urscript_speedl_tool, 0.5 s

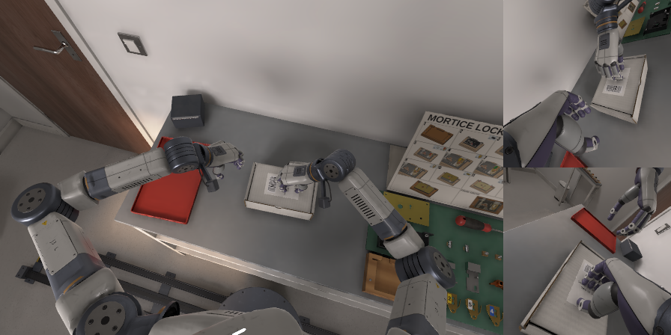R 97 855 334, 0 100 1, -97 0 23, 26, tips 15 26 125, 21 66 125, 4 68 125, -13 67 121, -27 70 109. L -98 774 367, 0 100 0, -80 0 -60, 46, tips 15 -16 125, 21 -77 125, 4 -78 126, -13 -78 122, -28 -80 109. Base. Camera 946, -3 90 44, 100 4 0

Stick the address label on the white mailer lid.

speedl(in_tool([0.001, 0.032, -0.037, 0.00, 0.00, 0.00]), a=5) # right
rq_move(183) # right
set_thumb([0.001, 0.005, -0.001]) # right
set_index([0.000, 0.000, 0.000]) # right
set_middle([0.000, -0.001, -0.002]) # right
set_ring([0.000, 0.000, 0.000]) # right
set_little([0.000, 0.000, 0.000]) # right
speedl(in_tool([0.000, 0.000, 0.000, 0.00, 0.00, 0.00]), a=5) # left
rq_move(131) # left
set_thumb([0.000, 0.000, 0.000]) # left
set_index([0.000, 0.000, 0.000]) # left
set_middle([0.000, 0.000, 0.000]) # left
set_ring([0.000, 0.000, 0.000]) # left
set_little([0.000, 0.000, 0.000]) # left
set_base([0.000, 0.000, 0.000])
